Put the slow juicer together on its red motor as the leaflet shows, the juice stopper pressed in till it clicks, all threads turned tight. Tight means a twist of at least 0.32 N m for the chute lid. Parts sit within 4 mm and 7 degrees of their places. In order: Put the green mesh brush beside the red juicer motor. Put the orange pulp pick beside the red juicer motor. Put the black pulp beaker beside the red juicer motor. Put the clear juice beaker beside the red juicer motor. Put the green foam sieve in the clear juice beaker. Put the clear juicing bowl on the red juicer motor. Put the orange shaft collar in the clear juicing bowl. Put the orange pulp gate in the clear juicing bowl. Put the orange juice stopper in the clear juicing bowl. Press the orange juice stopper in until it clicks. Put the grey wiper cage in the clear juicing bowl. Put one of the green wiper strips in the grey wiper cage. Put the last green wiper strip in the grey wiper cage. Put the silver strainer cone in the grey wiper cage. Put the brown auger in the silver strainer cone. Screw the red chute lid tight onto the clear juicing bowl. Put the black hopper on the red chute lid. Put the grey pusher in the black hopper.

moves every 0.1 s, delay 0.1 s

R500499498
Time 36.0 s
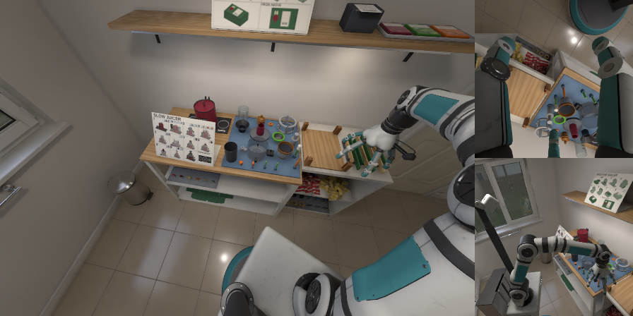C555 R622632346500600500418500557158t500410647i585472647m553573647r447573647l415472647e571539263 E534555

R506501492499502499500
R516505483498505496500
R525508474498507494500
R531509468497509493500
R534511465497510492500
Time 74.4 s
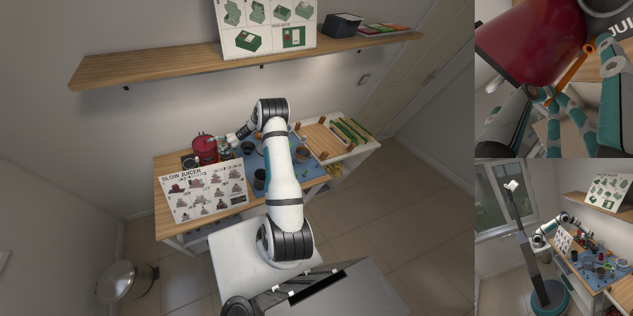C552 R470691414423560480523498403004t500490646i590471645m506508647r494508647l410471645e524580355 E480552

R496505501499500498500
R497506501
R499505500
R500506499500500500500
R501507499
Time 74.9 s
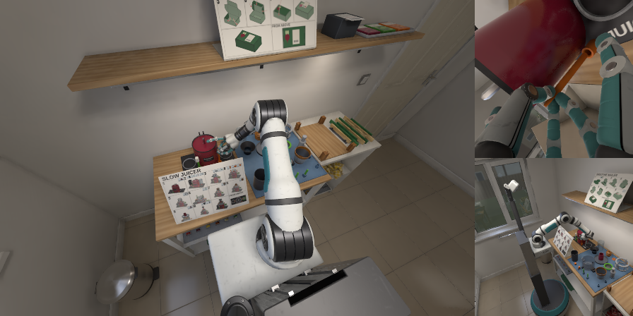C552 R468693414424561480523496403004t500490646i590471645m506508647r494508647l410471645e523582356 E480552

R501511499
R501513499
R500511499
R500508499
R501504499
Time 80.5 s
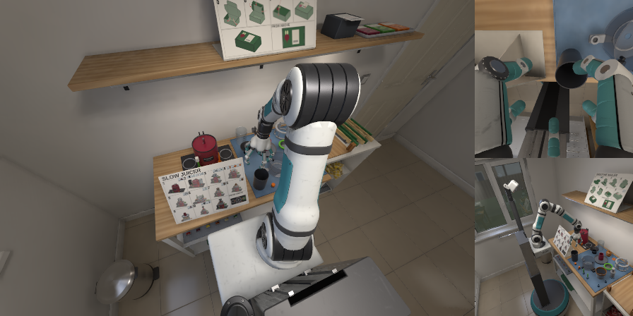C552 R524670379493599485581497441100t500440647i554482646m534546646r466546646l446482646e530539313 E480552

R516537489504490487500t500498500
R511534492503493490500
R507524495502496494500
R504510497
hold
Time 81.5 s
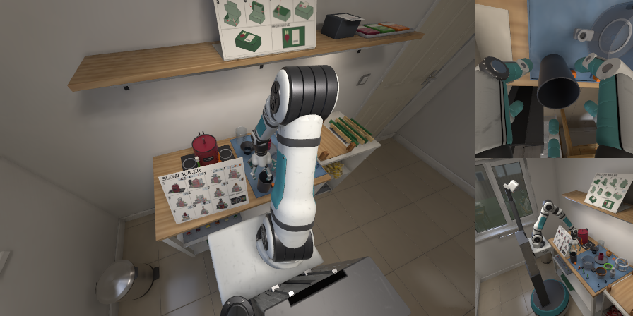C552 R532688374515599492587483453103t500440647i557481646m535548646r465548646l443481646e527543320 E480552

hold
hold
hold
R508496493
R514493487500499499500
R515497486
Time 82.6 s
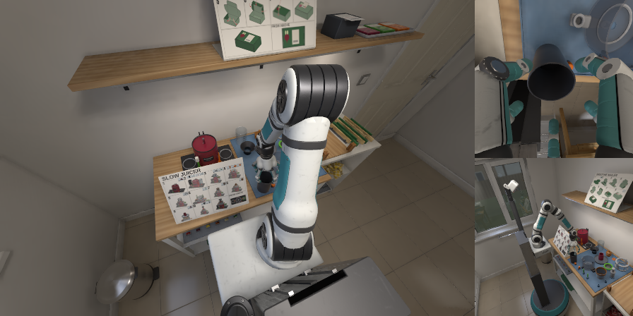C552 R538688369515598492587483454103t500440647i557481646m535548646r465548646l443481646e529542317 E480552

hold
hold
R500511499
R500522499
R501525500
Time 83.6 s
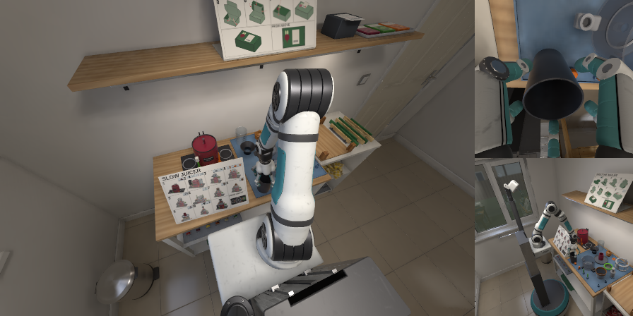C552 R538699369515598492587483454103t500440647i557481646m535548646r465548646l443481646e529547326 E480552

Rt500502500i498501500m499499500r501499500l502501500
Rt500505500i495502500m497496500r503496500l505502500
Rt500509500i492503500m495493500r505493500l508503500
Rt500511500i490503500m493491500r507491500l510503500
Rt500504500i494502500m496495500r504495500l507502500
Rt500517496i477508494m485481494r514481494l523508494
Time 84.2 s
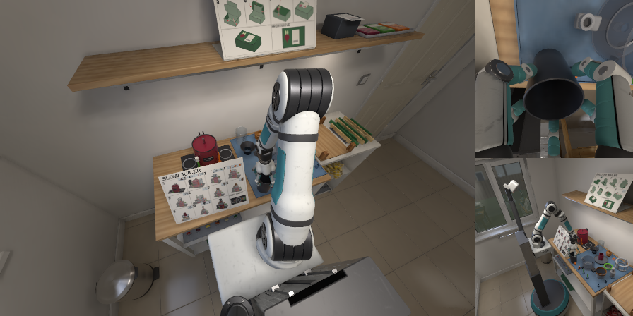C552 R538699369515598492587483454085t500450647i548484647m530541646r470541647l451484646e529547326 E480552

Rt500500499i499500500m499499500r500500501l501500500
Rt500505499i493502499m495494499r504494499l507502499
Rt500518496i476508493m485479493r515479493l525508493
Rt500530490i460513483m475466483r525466482l540513483
R501498499t500531489i459513481m475465481r526465481l541514481
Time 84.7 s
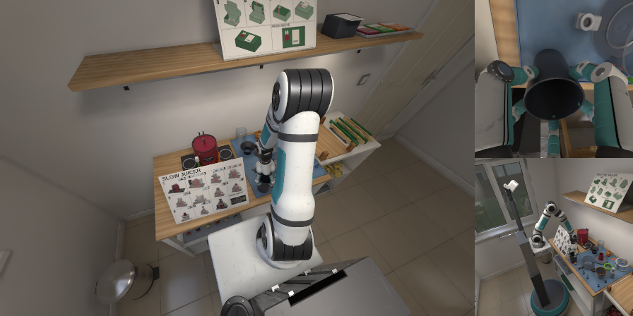C552 R538699369515598492587483454079t500453646i545486646m528539646r472538646l455485646e529547326 E480552

R500489501t500525492i465511486m478470486r522471486l534512486
R498478504500499500500t500520494i472509490m482476490r518476490l528510490
R492469514499496501500t500516496i477508493m485480493r515480493l523509493
R487464523497493503500t500514496i480506494m487483494r513483494l519508494
R482462530496492503500t500512497i482506495m489484495r511485495l517507495
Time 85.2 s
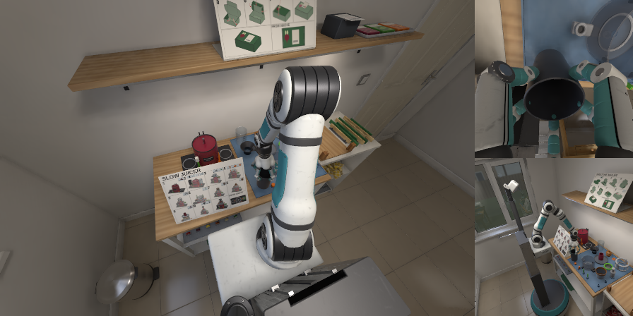C552 R535689373515599491589483457079t500453646i545486646m528538646r472538646l456485646e529544321 E480552

R480462531496492503500i483506496m489485496r511486496l516507496
R478463530497491503500
R476464528497491504500i482506495
R471465525497491504500
R466468523497491504500
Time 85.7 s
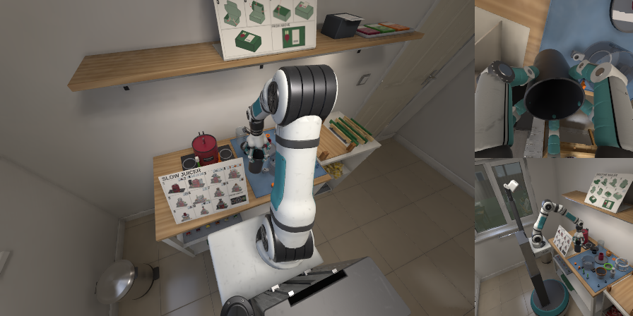C552 R523669389510599486596486474079t500453646i545485646m529539646r472539646l455485646e526543319 E480552

R461472519497491504500
R457476514498491503500
R453480509499492503500
R451483505499492503500
R450487501499492503500
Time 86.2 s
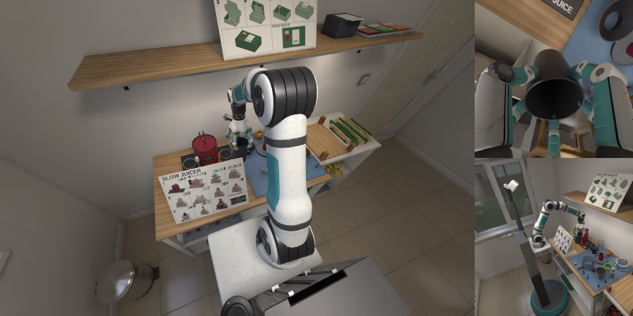C552 R499655398507598484599491491079t500453646i545485646m529539646r472539646l455485646e519545321 E480552

R450491498499493503500
R450493497499493503500
R449495496499493503500
R449497495500494503500
R449499496501494503500
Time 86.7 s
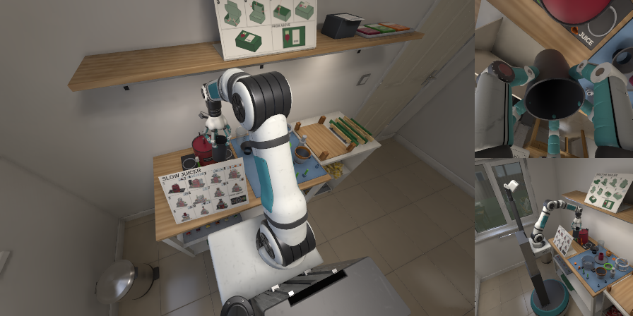C552 R471652397505598483600495505079t500453646i545485646m529539646r472539646l455485646e509548323 E480552

R449501496501494502500
R449503497501494502500
R449505499502494502500
R450508501502494501500
R452512503503494501500
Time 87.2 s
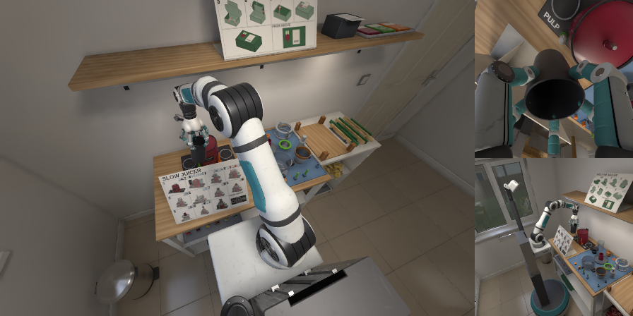C552 R442654396505599486599498516079t500453646i545485646m529539646r472539646l455485646e496556326 E480552

R453517506504494500500
R457523509504494499500
R462529513505494498500
R470535517506494498500
R478540519506495497500
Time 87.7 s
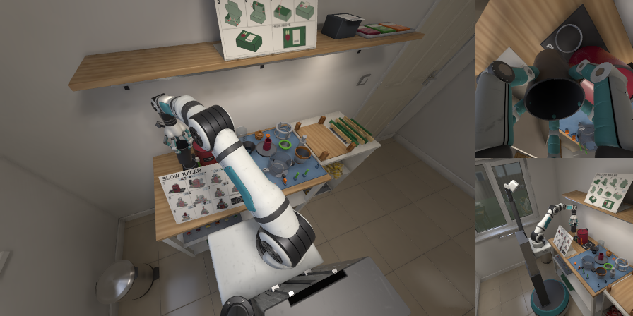C552 R418667402509599494596493527079t500453646i545485646m529539646r472539646l455485646e481574332 E480552

R487544521506496496500t500512497i483506495m488485495l516508495
R493545521507496496500
R498540518506497497500
R501531513504498498500
R503517507
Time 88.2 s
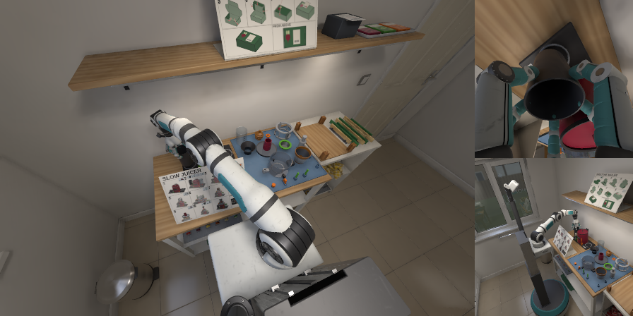C552 R412690412516599504593483533080t500453646i545485646m529539646r472539646l455485646e471599338 E480552

hold
hold
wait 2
Ri482507495m488484495r511485495
hold
hold
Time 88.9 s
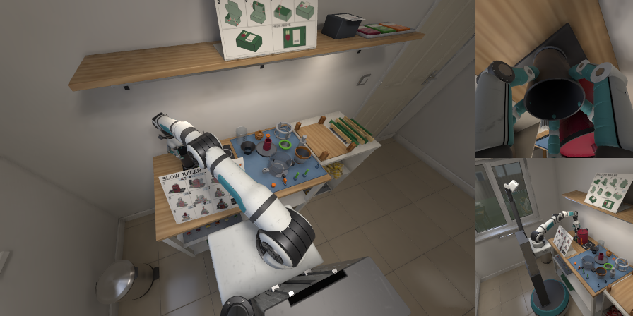C552 R412693414516598505593483533080t500453646i545486646m529539646r472539646l455485646e471604339 E480552

hold
R505500499500500501500
R508502499
R507503499500500501500
R503505499
R501507499
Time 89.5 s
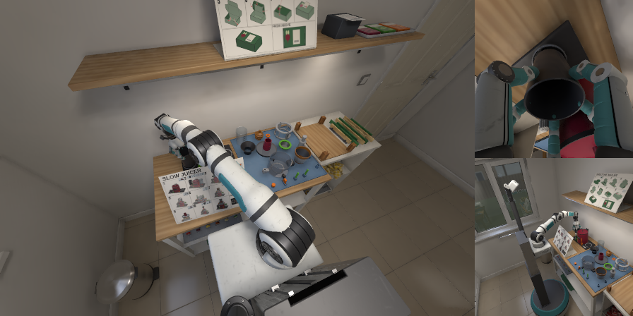C552 R414694414515599505593484533080t500453646i545486646m529539646r472539646l455485646e472602339 E480552

R501508499
hold
hold
hold
hold
R501499499t500509499i487505497m491488497r508488497l513506497
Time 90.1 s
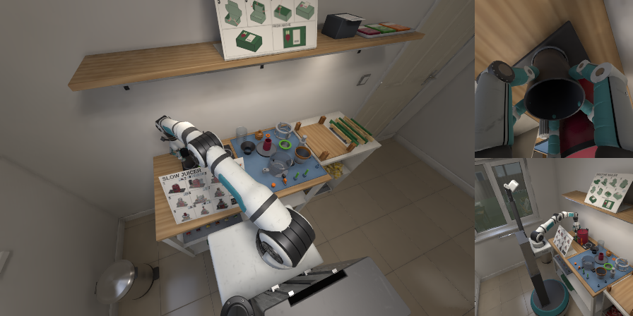C552 R414697414515599505593484533080t500453646i545486646m529539646r472539646l455485646e471603340 E480552

Rt500503499i495502499m497496499r503496499l504502499
R502499498t500499500i501500500m500501500r500501500l499500500
hold
Rt500499500m500501500r500501500
Ri501500500l499500500
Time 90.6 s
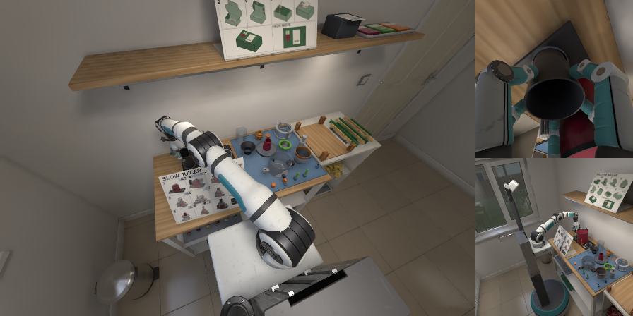C552 R414697413515599505593484533083t500451646i547485647m530540647r471540647l454485646e471603339 E480552

Rt500497500i503499500m502502500r498502500l497499500
Rt500496500i505498500m503504500r497504500l495498500
Rt500496500l496499500
Rm501502500r498502500
R501497499i501500500
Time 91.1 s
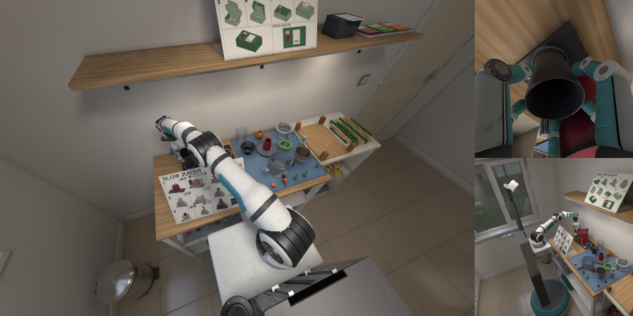C552 R414697414515599505593484533092t500447646i551483647m532544647r469544647l449483646e471603339 E480552

R501490499
R502481499
R502475499
R502474499
R502475499
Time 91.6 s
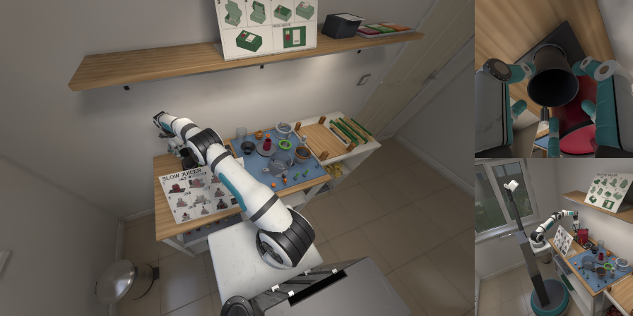C552 R414689414515599505593484533092t500446646i552484647m532544647r468544647l449484646e472599339 E480552

R502478499
R502486499
hold
hold
hold
R512488503t500496500i503499500m502502500r498503500l496499500
